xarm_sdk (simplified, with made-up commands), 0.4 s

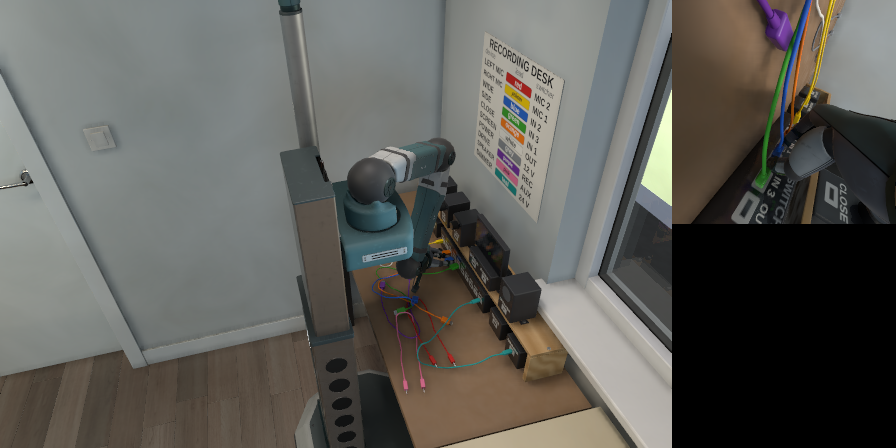R 367 218 45, 91 -1 -41, -3 100 -8, 6, tips 18 31 124, 16 59 126, 7 44 63. Base. Camera -180 -1004 1219, 11 79 -60, 97 -21 -9
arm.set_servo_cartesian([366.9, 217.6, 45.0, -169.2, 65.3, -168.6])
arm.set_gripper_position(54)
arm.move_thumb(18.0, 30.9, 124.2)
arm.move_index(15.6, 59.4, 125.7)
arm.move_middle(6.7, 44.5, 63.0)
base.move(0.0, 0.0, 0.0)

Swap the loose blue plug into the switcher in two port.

arm.set_servo_cartesian([379.6, 218.8, 45.7, -140.2, 68.1, -137.9])
arm.set_gripper_position(0)
arm.move_thumb(18.6, 58.5, 113.6)
arm.move_index(21.2, 30.8, 112.0)
arm.move_middle(6.7, 45.5, 63.0)
base.move(-0.3, 0.0, 0.1)
